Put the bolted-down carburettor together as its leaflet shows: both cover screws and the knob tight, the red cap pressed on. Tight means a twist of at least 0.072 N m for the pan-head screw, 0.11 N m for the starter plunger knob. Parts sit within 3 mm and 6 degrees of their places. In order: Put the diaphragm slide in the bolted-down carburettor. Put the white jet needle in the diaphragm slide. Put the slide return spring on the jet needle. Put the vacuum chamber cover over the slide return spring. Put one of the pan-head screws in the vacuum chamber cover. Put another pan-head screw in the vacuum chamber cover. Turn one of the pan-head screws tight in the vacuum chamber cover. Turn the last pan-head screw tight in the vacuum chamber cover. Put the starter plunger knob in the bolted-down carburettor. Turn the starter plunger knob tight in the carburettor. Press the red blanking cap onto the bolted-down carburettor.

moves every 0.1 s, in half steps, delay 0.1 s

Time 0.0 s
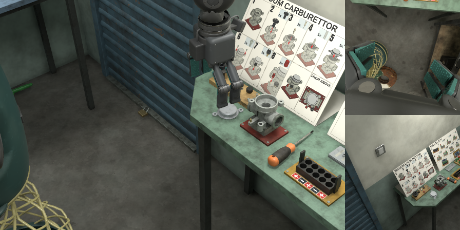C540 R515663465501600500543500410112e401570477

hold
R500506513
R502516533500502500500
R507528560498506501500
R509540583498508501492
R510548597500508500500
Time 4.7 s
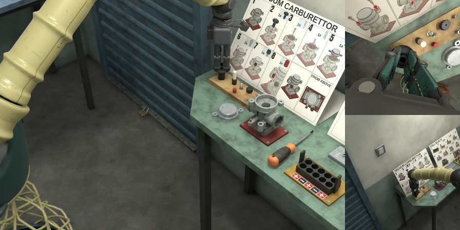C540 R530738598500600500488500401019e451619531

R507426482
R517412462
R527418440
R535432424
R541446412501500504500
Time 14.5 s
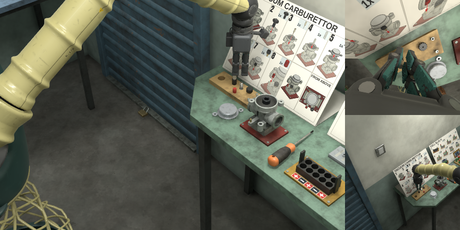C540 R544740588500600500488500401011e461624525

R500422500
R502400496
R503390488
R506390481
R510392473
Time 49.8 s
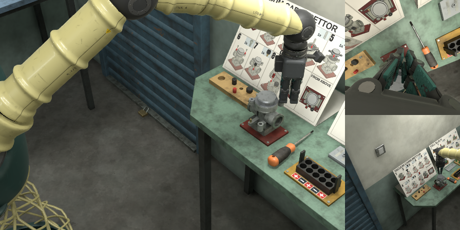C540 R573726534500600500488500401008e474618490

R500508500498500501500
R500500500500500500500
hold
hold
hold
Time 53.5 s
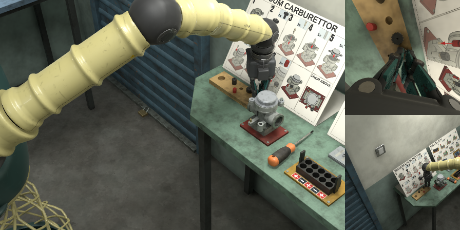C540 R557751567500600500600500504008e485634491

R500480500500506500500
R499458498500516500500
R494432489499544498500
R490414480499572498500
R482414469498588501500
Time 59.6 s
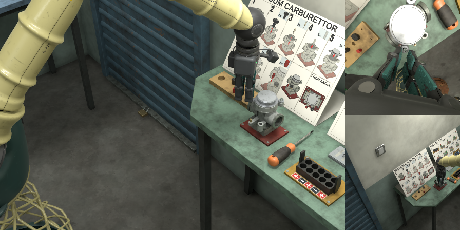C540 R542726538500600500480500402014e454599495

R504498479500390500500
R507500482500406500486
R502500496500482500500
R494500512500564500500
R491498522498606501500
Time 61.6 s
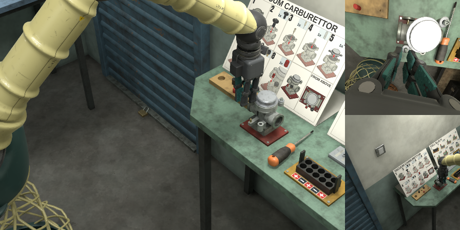C540 R543726534500600501555500417010e461600477

R492498523498604501500
R495498524498612501500
R500500523500612500500
R504500522500612500500
R508500521500612500500
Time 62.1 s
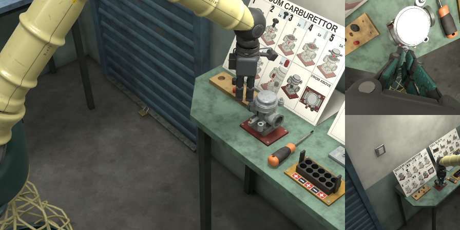C540 R542726538500600501476500403008e454599496

R510500517500598500515
R501500504500518500508
R491500492500436497500
R490498480502398499500
R492498479502390499500
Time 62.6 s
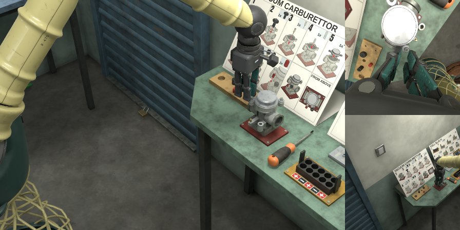C540 R543726541500600500442500418016e450600505

R497498480502388499500e537496402
R500498480500390500500e540504403
R504500479500390500500
R510500483500398500500
R506500491500436500500
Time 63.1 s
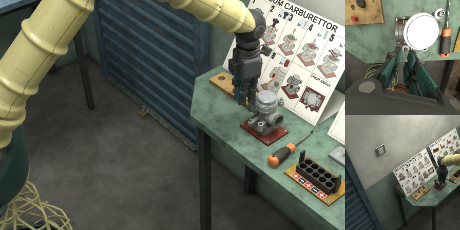C540 R542726535500600501541501409016e460600480

R503498498500478500500
R498498501500496500500
hold
R500500500500504500484
R495500506500538500500
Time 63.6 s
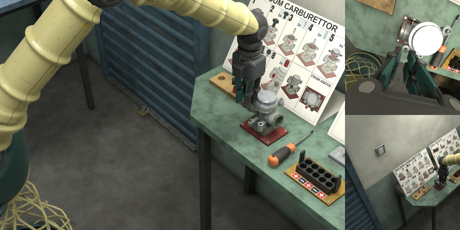C540 R543726534500600500566500425016e463601474

R489500516500582500500
R491500522498606501500
R494500522498610501500
R498502524500612500500
R502502523500612500500
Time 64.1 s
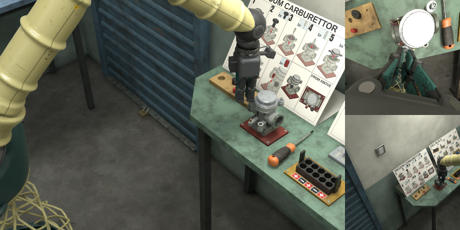C540 R542726537500600500501500400008e455599490

R506502521500610500500e472514583
R509502518500604500515
R503502508500536500506
R491502494500448500500
R490500480502402499500
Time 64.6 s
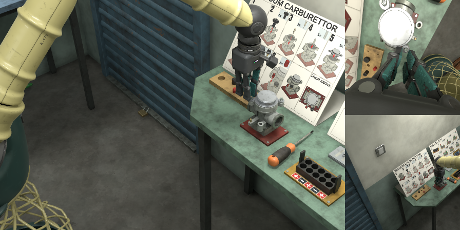C540 R543726542500600500427500431015e449602509

R493498478503390500500
R496498481500388500500
R498498481500390500500
R503498480500390500500
R508500481500396500486
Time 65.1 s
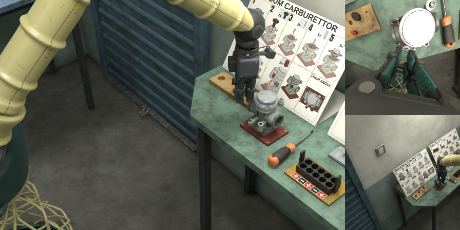C540 R542726536500600500517500402014e457599487

R504502495500464500500e518508464
R494500512501552502500
R491500522500600500500
R495500524498612501500
R501500524498612501500
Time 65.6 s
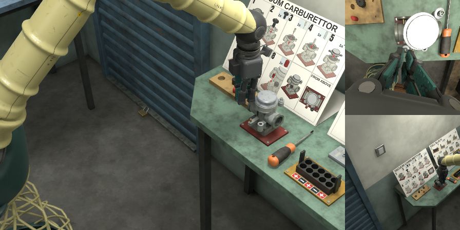C540 R542726536500600501522501402008e458599485

R504500522500612500500
R508502521499610498500
R510502517499604498515
R503500508500536500506
R492500493502450499500
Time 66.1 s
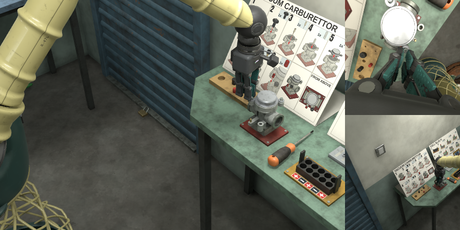C540 R544726541500600500428500431008e449602509

R490500480502402499500
R492498479502390499500
R495498484500388500500e537494402
R498500481500390500500e541502405
R503500478500390500500
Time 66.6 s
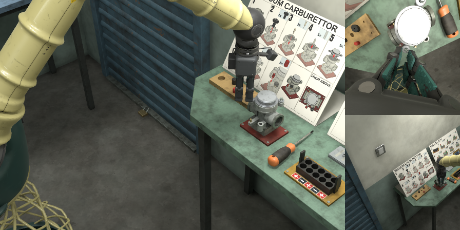C540 R542726538500600500496500400014e455599491

R508500481502394499486
R502500496500464500500
R494500509501552502500
R491498522498600501500
R494498525498610501500
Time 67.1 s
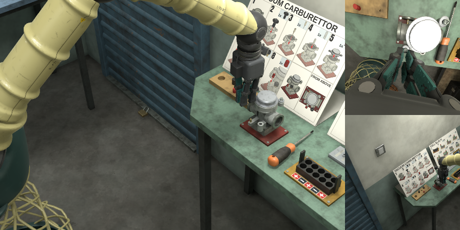C540 R542726535500600501541501409008e460600480

R498500524500612500500
R502500523500612500500
R508500521498612501500e472514586
R512500519498606501515e476518578
R503500508500538500506e490506527
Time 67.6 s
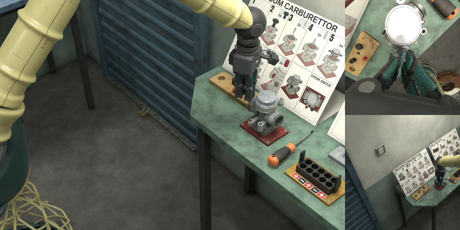C540 R543726540499600500442500418008e451600505

R492500493502450499500
R488500481502400499500
R493498478502388499500
R496498481502388499500
R498498481502390499500
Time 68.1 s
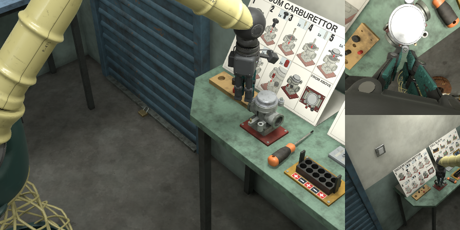C540 R542726538500600500476500403014e453599496

R503500480500390500500
R508500481500396500486
R504500495500464500500
R494500509500552500500e485494534
R491498522498600501500e468490574
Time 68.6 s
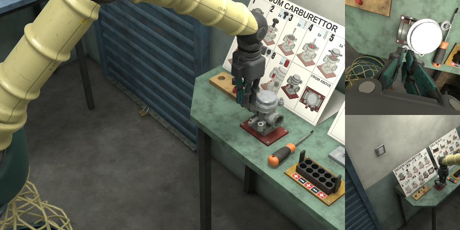C540 R543726534500600501555501416009e461600478

R494500525500612500500
R498500524500612500500
R502500523500612500500
R508500521500612500500
R510500517500606500515
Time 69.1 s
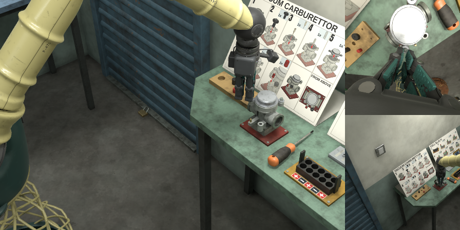C540 R542726539500600500461500408008e452599500

R503500508500536500508
R494498495500450500500
R490498483502402499500
R492500479502390499500
R494498479502388499500
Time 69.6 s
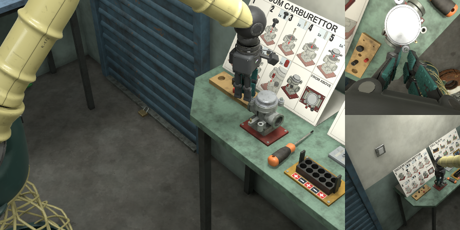C540 R542726539500600501456500410016e451600502

R500498480500388500500e540502400
R504500479500390500500
R508500481501394502500
R504500489500428500500
R502500496500472500500
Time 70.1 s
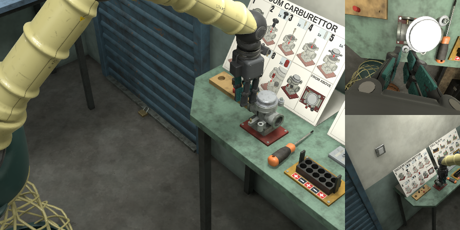C540 R543726534500600501555501417016e462601477

R500498503500494500500
hold
R500500500500504500484
R495500506500538500500
R491500514500582500500
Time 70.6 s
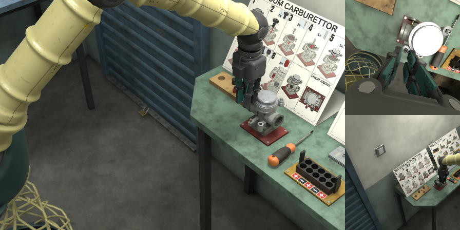C540 R543726534500600500565501424010e463602474

R490500520500604500500
R494500522498610501500
R498500524498612501500
R502500523498612501500
R506500521500610500500
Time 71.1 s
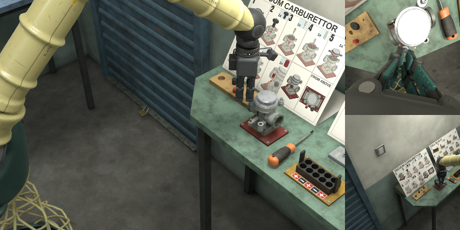C540 R542726538500600500480500402008e454599496

R509502518500604500514e475516574
R502500509500536500506
R491502494502450499500
R490500480502400499500
R493500478502390499500
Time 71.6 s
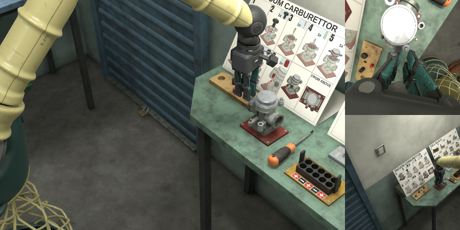C540 R543726541500600500439500421014e450601506

R497500482502390499500
R500498483500390500500
R502498479500390500500
R508498481500394500486
R504500495500464500500
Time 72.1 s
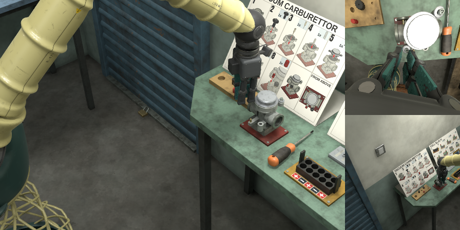C540 R542726535500600501537500407014e459599482

R496502511500552500500e485496534
R491500522498600501500e468490574
R494500525498612501500
R498500524500614500500
R502502523500614500500
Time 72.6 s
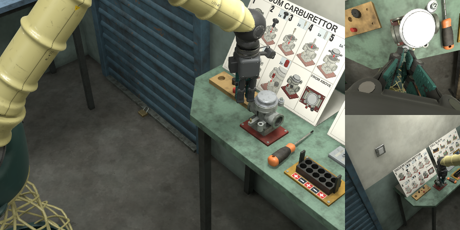C540 R542726537500600500502500400008e456599490

R508502521500612500500
R510502517500606500514
R503500508500538500506
R494502495500450500500
R490500483502402499500
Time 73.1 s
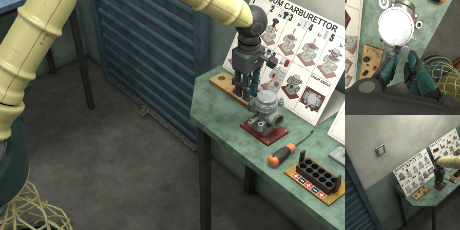C540 R543726541500600500428500431021e449602509

R492500479502390499500
R496500481502390499500
R498500481500390500500e541502402
R504498479501390502500e544510402
R508498481501394502486e541516412
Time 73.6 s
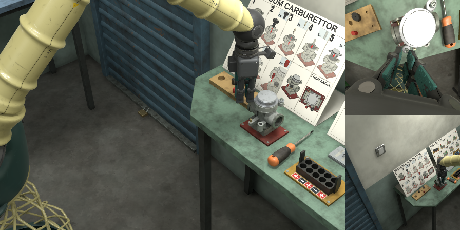C540 R542726537500600500517500401014e457599487

R504500495500464500500e514506469
R494500509500552500500
R491498522498600501500
R494498525498610501500
R498498524500612500500
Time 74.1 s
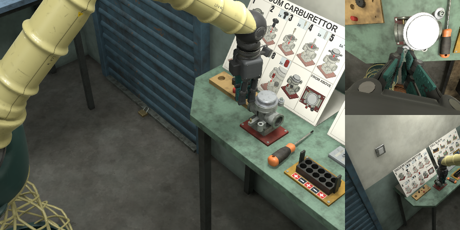C540 R542726536499600501522501402008e458599485

R502498523500612500500
R507500520498612501500
R509500518497606500515
R502500509499536498506
R492500493502448499500
